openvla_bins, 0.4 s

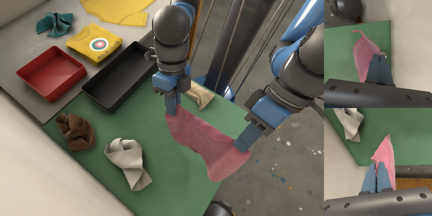R 31 4 522, 5 78 63, 64 -51 57, 6. L 174 77 402, -31 73 61, -72 24 -65, 3. Base. Camera 1503, 1 -47 -88

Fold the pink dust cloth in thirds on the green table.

120 128 108 134 94 150 15 132 149 138 145 105 98 10 128 128 128
